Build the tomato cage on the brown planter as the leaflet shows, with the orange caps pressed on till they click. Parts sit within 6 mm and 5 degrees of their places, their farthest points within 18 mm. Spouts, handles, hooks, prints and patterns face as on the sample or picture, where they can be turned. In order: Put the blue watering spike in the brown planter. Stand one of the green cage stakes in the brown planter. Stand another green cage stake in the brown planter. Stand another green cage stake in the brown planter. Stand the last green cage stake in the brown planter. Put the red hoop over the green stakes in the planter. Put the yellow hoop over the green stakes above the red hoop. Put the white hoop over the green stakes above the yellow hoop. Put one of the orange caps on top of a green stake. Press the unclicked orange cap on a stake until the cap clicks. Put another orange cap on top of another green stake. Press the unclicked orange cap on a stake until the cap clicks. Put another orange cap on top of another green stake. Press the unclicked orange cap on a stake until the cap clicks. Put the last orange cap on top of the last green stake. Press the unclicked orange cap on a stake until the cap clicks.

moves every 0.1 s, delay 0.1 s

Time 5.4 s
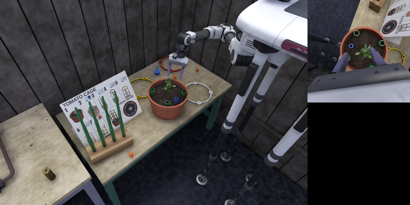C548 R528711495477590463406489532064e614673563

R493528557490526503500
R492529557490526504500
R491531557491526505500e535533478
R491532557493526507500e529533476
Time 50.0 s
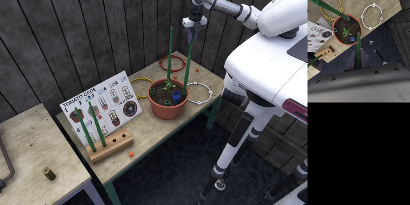C548 R547651495500600501596500530013e632622479

R499521501
R500521500
R500518500
R500510500
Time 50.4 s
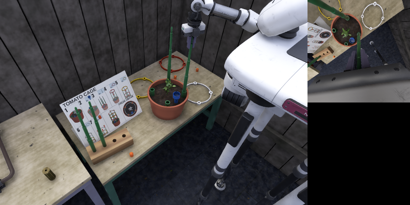C548 R547659496500600500596500530013e633626480

hold
hold
R500510501
R500510501500500500521
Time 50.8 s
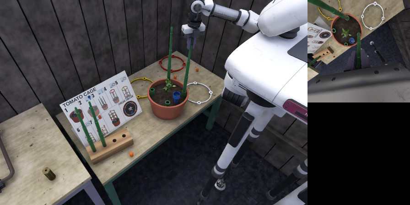C548 R547659496500600501596500530013e633626480

R500505501
R500501501
R500500500
R500497499500500500500
hold
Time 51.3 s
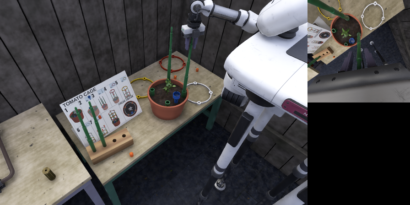C548 R547660496500600500596500530034e633626480

hold
hold
R500489500
R500477500
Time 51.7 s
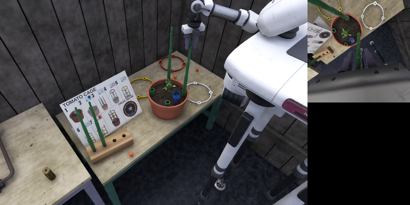C548 R547659496500600500596500530034e633626480

R500462500
R499453499
R494456497500499500500
R486468493500497500500
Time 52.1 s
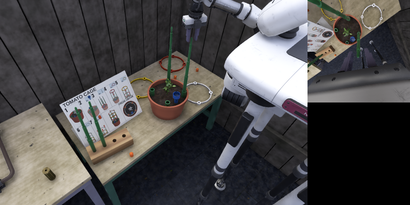C548 R547645496500600500596500529034e630619479

R472486487500495500500e473489508
R457501480500493500500e465493513
R448510476500491500500
R444513473500490500500
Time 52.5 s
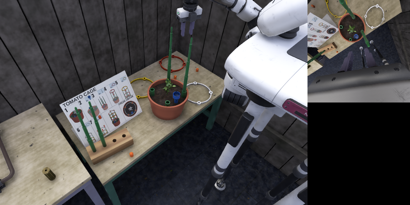C548 R536637491500600500593500536034e619613481

R443514471500490500500
R444514470500490500500
R445514468500490500500
R447514466500490501500e443509509
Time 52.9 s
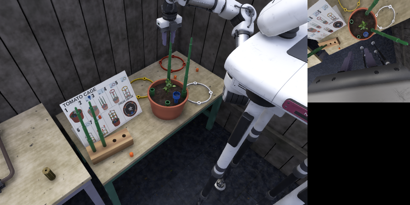C548 R512643479500600501587499549034e599610485

R448514464499490501500e440517509
R448515463499490501500e441513501
R449514462500490500500e443505492
R450513461500490500500e444503487
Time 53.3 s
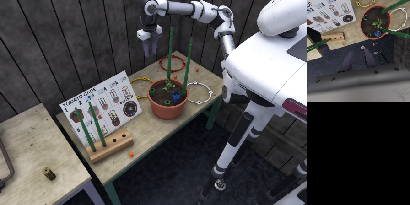C548 R490649463500600500579500561034e574614487

R450513461500490501500e445504484
R450514461500490501500
R449514461500490501500
R449514461499490501500
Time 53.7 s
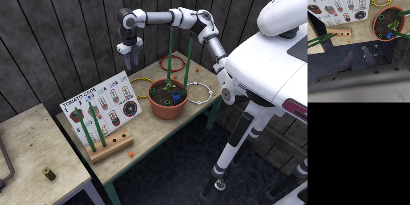C548 R469654447501600500569499572034e550615480

R449514461499490501500
R449514462500490501500
R449514462500490501500
R450514462500490500500
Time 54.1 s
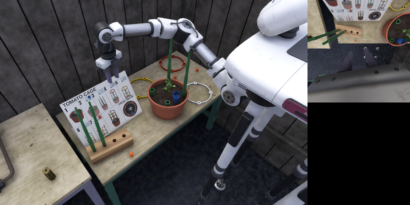C548 R447660430500600500558500582034e528619466

R453514464500491500500
R458513468500492501500
R469509477499494501500
R479505486499496501500
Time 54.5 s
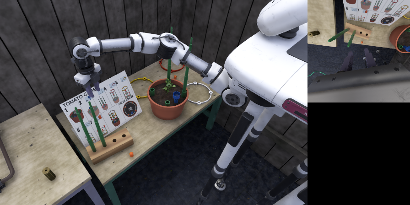C548 R428666414501600500546499589034e511625445

R489503494500498501500
hold
R500500501
hold
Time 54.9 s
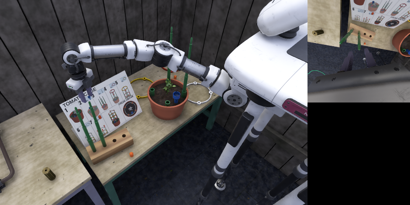C548 R423667410501600500542500591034e507627437

hold
hold
R499508501501500501500
R499517501502500502500
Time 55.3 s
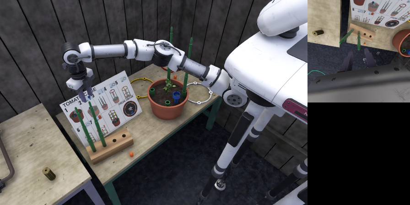C548 R423667410500600500543500590034e507627438

R499528501
R499534501
R500536501
R500532500500500500466
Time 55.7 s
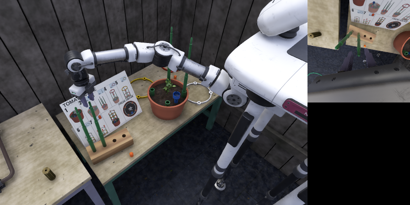C548 R422678411498600502542499591034e507631441

R500524500
R500517500
R500508500
hold
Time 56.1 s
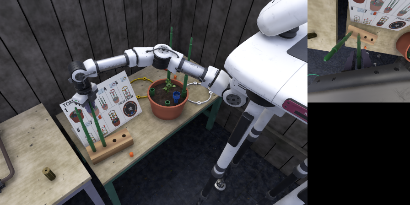C548 R422688411499600502542499591013e507636444

hold
hold
R500492500
R500481500
R501466501
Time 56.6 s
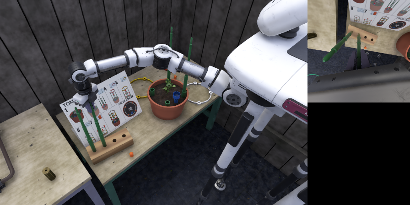C548 R422688411499600502542499591013e507636444

R503458503
R509461511
R517468521
R527476535
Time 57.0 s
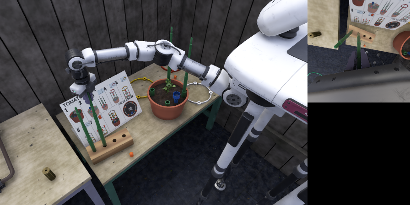C548 R424673412499600502542499591013e508629443

R536480544
R540483549
R540483549499501499500e541485541
R539483549
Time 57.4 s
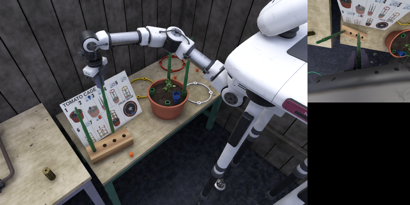C548 R437664430498600502543499590013e521622460

R539483548
R539483548
R539483549
R540483549
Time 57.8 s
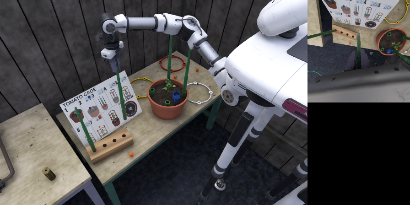C548 R454657450499600501543500590013e539617474

R539484548
R539484549
R539483549
R539483548
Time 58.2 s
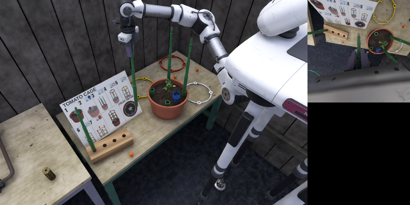C548 R471650471500600501543499590013e557615483

R538484547500501500500
R535485544
R531486539
R523489529
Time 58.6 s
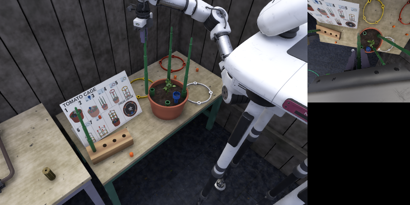C548 R487643491500600501544500590013e572614487

R515493519
R507497509
R502499503
hold
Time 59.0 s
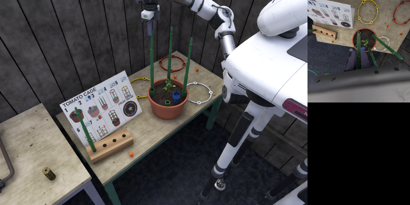C548 R494640500500600501544499590013e578614488

hold
hold
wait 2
R499508501
R499516502
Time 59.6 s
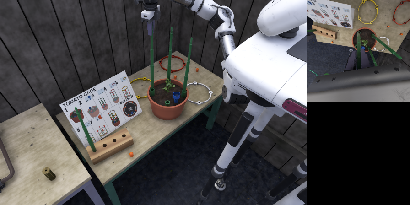C548 R494640500500600501544499590013e578614488

R499518502
R500515501
R500512499
R500511499
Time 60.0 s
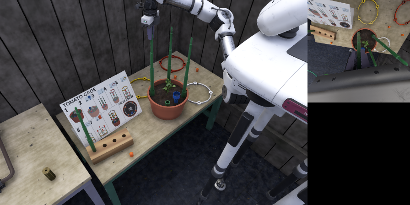C548 R494647501500600501544499590013e579617489

R500513498501500501500
R501517498
R500520499
R499522500
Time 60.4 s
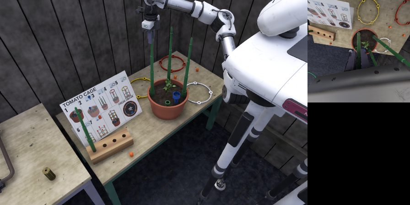C548 R494653500500600502544499590013e581619491

R499521500
R500518500
R500512500
hold
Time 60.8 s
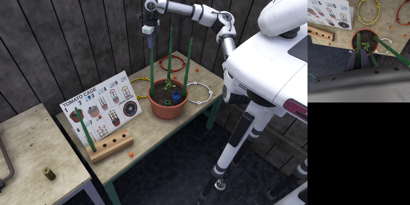C548 R494659499499600502544498590013e582622492

hold
R499512502
R499511502500500500521
R499507502
R499502502
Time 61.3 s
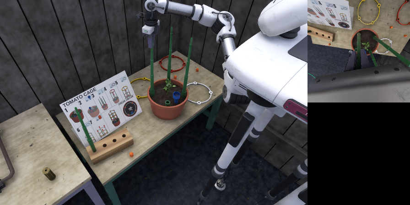C548 R494659499499600502544499590013e582622492

R500500501
hold
hold
hold
